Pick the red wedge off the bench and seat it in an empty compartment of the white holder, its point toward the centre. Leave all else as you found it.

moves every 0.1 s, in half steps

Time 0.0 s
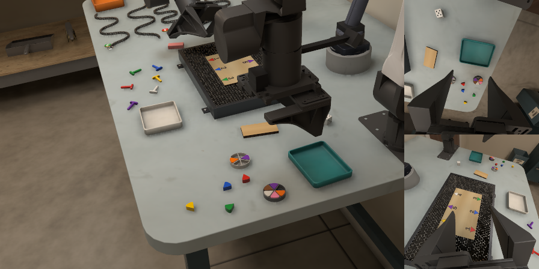C536 R500624512537554424425469441075 L534624420502600501530501405075

L500500500500500500460
L486504499502512504460
L464510499505530509463
L438520496509550515500
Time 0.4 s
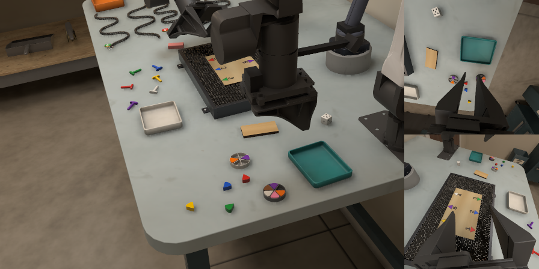C536 R500624512537554424425469441075 L531626420499600503519504402025

L418526493510562519500
L409534488509570523500
L409540488508572528500
L420550487507572526500
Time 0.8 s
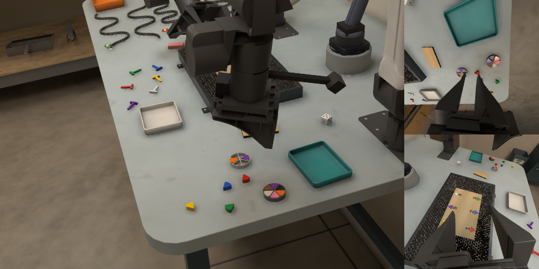C536 R500624512537554424425469441075 L516632418488599512474509404025

L433558487506572528500
L448556491504568527500
L467542496500560526500
L480526496499544520500
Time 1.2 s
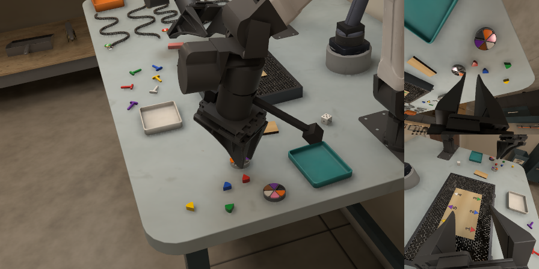C536 R500624512537554424425469441075 L506640416478595520436501423025

hold
hold
hold
L504518495497500500500
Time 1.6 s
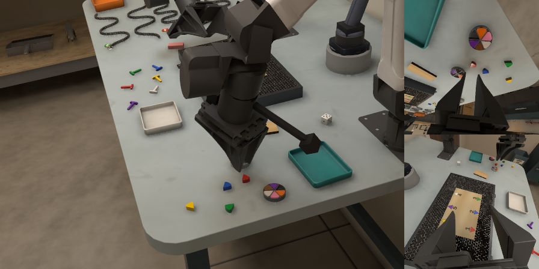C536 R500624512537554424425469441075 L506642416477595521432499427025

L508534491494500498500
L508538491
L504532493
L503524497500502497500
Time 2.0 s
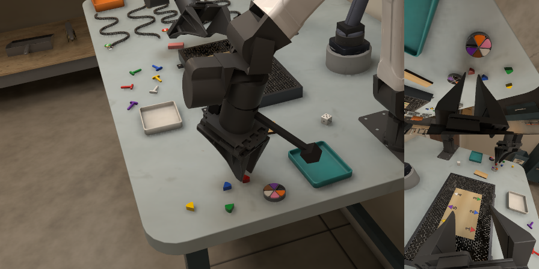C536 R500624512537554424425469441075 L506646415477595519432498427025

L504520498
hold
L505512497
L504510498
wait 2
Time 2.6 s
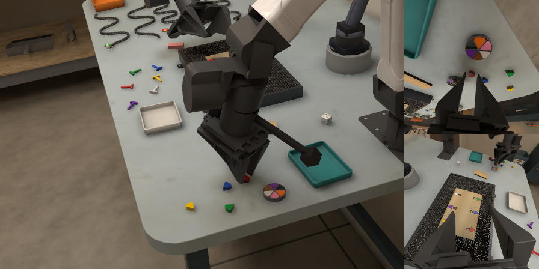C536 R500624512537554424425469441075 L506648415478596519431498427025

L504510498498500499485
hold
hold
hold
L503498500498498499500
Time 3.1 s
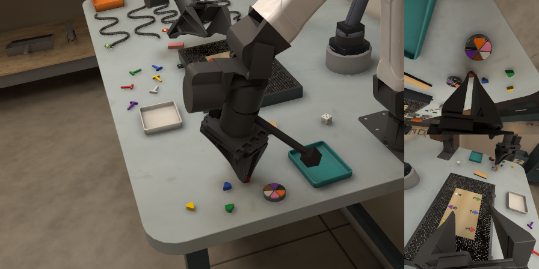C536 R500624512537554424425469441075 L506648415477596519431498427012

L497480503496494499497
L496464505491488498500
L494452508484480497500
L491446514480474496500
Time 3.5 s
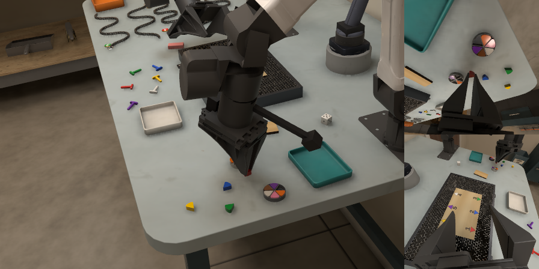C536 R500624512537554424425469441075 L507643416480597511438496421012

L491446526478472495500
L495458535477472494500
L501474537476472491500
L503488531480472489500
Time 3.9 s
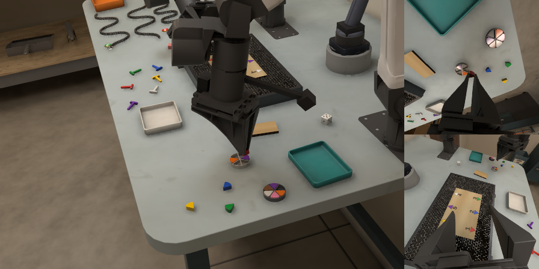C536 R500624512537554424425469441075 L507637422485599494453487413012

L502498523483474489500
L500504516486480491500
hold
hold
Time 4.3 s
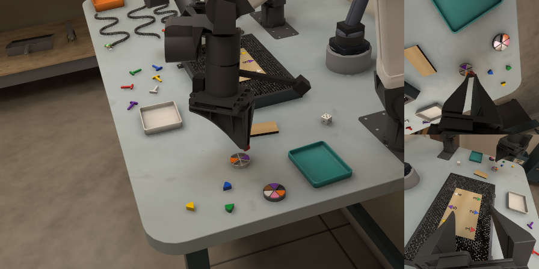C536 R500624512537554424425469441075 L507638425491599486462483409012

hold
L498520499497502497500
L501538498
L501544498496504499500
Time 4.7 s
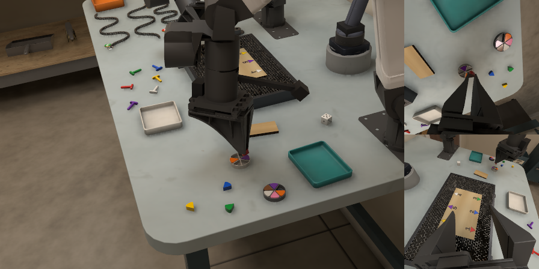C536 R500624512537554424425469441075 L507641425490598485462482409012

L506536499
L504528498
L506522499
L502514504502502501500
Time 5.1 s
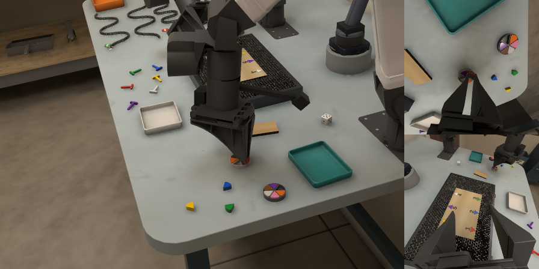C536 R500624512537554424425469441075 L507645425490598484461482410012

L496506507506500505500
L495502506511500509500
L495500503514500514500
L497500500519500518500
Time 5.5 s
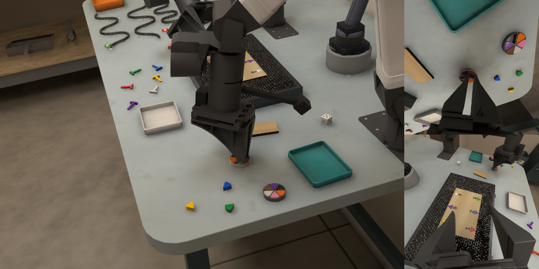C536 R500624512537554424425469441075 L506646426485598491462486408012

L497500500522500521500
L497500500522500518500
L497500500517502517500
L497500500511502512500
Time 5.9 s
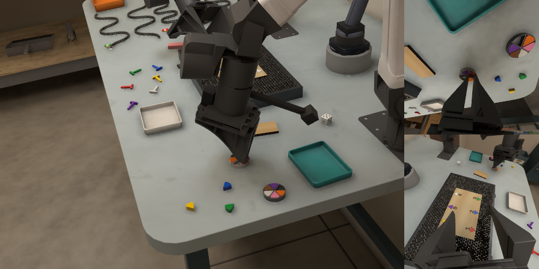C536 R500624512537554424425469441075 L506646426475597503463493407012

hold
hold
hold
L500500500503500503504
hold
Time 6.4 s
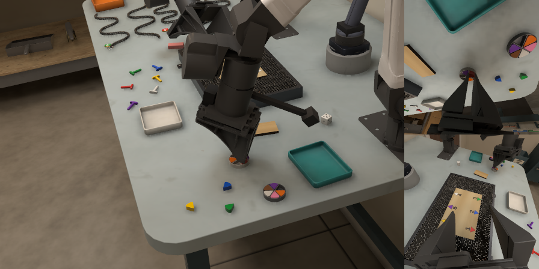C536 R500624512537554424425469441075 L506646426474596504463494407012

hold
hold
L499498502500502503500
L499488502
L497478500
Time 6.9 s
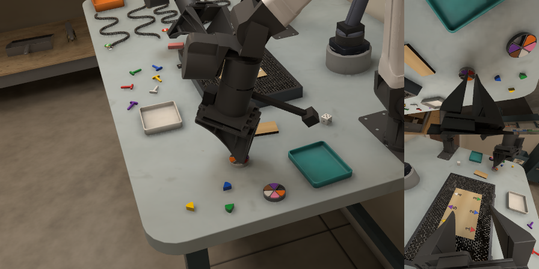C536 R500624512537554424425469441075 L506645426473596504464494407016

L497468500502500504500
L494458501503500505516
L500446500505502509500
L509438495506502508500
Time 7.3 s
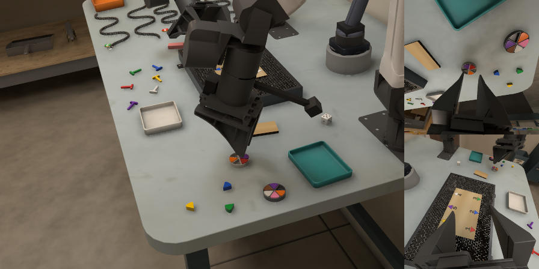C536 R500624512537554424425469441075 L507639426472596507463496407032

L519434490506500508500
L522438489505500507500
L516454493
hold
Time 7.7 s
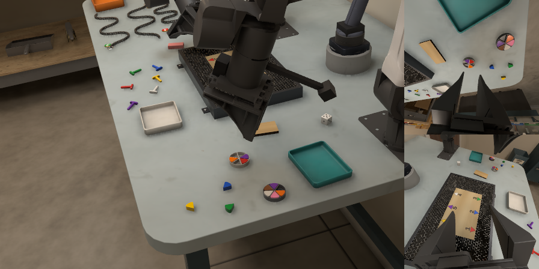C536 R500624512537554424425469441075 L511631424470595509464497407032

hold
hold
hold
hold
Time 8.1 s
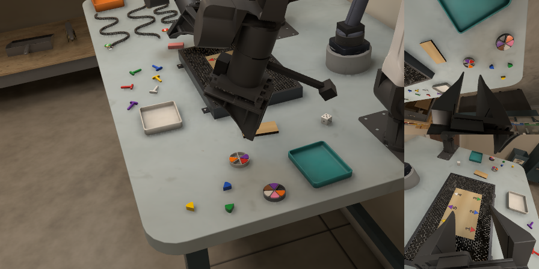C536 R500624512537554424425469441075 L511631424470595509464497407032

hold
hold
hold
hold
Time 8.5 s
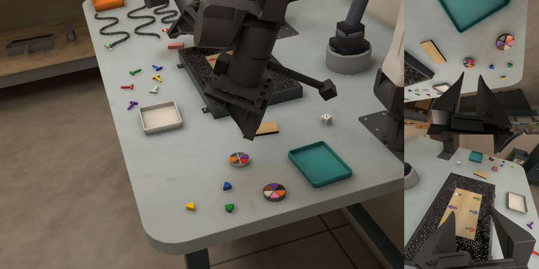C536 R500624512537554424425469441075 L511631424470595509464497407032

done
